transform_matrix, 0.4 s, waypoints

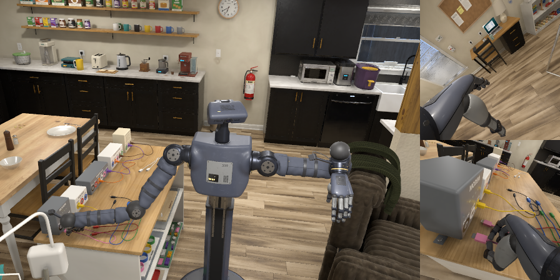R 216 -751 27, -5 -36 -93, -99 12 0, 0, tips 17 36 107, 19 53 108, 6 44 67, -10 41 60, -21 40 54. L 410 452 472, 0 0 -100, -100 0 0, 96, tips 15 12 123, 21 -106 124, 4 -106 125, -13 -107 122, -28 -104 102. Base. Camera 1456 89 1198, -90 -9 -42, -12 99 4
right matrix: -0.117 -0.992 -0.045 0.216 -0.924 0.125 -0.361 -0.751 0.364 -0.001 -0.931 0.027; gripper: 0.000; thumb: 0.017 0.036 0.107; index: 0.019 0.053 0.108; middle: 0.006 0.044 0.067; ring: -0.010 0.041 0.060; little: -0.021 0.040 0.054
left matrix: 0.000 -1.000 0.000 0.410 -1.000 0.000 0.000 0.452 0.000 0.000 -1.000 0.472; gripper: 0.096; thumb: 0.015 0.012 0.123; index: 0.021 -0.106 0.124; middle: 0.004 -0.106 0.125; ring: -0.013 -0.107 0.122; little: -0.028 -0.104 0.102
base: 0.000 0.000 0.000

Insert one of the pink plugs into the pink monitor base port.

right matrix: -0.111 -0.993 -0.039 0.216 -0.928 0.117 -0.354 -0.750 0.356 -0.003 -0.935 0.035; thumb: 0.018 0.039 0.105; index: 0.019 0.050 0.107; little: -0.020 0.040 0.054
left matrix: 0.000 -1.000 0.000 0.411 -1.000 0.000 0.000 0.452 0.000 0.000 -1.000 0.472
